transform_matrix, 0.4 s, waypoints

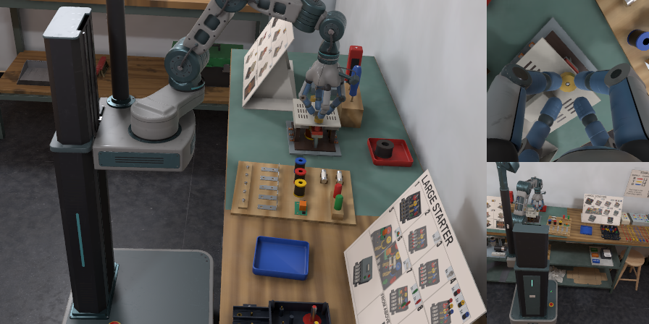R 548 25 146, -1 1 -100, -100 -2 1, 28, tips 0 -23 156, 24 0 157, 0 24 157, -24 0 157. Base. Camera 216 -1570 1017, 6 83 -55, 100 -3 6
matrix: 0.019 -1.000 -0.009 0.548 -1.000 -0.019 0.006 0.025 -0.006 0.009 -1.000 0.146; gripper: 0.028; thumb: 0.000 -0.023 0.156; index: 0.024 0.000 0.157; middle: 0.000 0.024 0.157; ring: -0.024 0.000 0.157
base: 0.000 0.000 0.000

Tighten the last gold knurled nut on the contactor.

matrix: 0.018 -1.000 -0.011 0.548 -1.000 -0.018 0.007 0.025 -0.007 0.011 -1.000 0.153; gripper: 0.032; thumb: 0.000 -0.025 0.156; index: 0.026 0.000 0.158; middle: 0.000 0.025 0.158; ring: -0.026 0.000 0.158
